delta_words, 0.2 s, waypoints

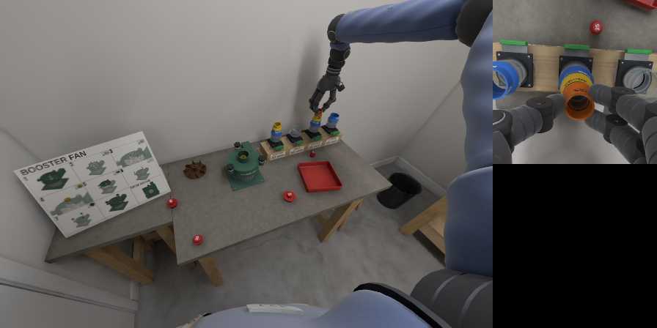R 382 502 865, -2 100 0, -94 -2 -35, 20, tips 0 -20 176, 15 23 178, -15 21 177. Base. Camera 1536, 0 73 69, 100 0 0

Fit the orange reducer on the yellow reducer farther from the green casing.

R down 4 close 15t500518493i500484494m500485494 B500500500
